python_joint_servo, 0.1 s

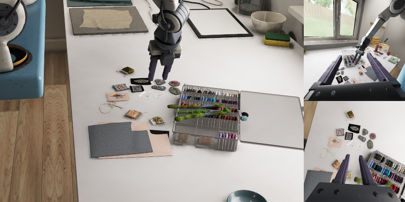R joints -24 53 104 62 28 53, 669 98 101, -3 44 -90, 100 6 0, 30. L joints 89 39 142 52 85 13, 474 298 324, 77 -63 -7, -61 -76 23, 80. Torso joints 741. Camera 409 -1076 708, 18 85 -50, 98 -18 4
right.servo_j([-0.417, 0.922, 1.807, 1.083, 0.488, 0.932])
right.gripper.move(0.030)
left.servo_j([1.545, 0.685, 2.470, 0.908, 1.492, 0.226])
left.gripper.move(0.080)
torso.move(0.741)

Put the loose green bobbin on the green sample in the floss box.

right.servo_j([-0.557, 0.978, 1.651, 0.947, 0.547, 1.084])
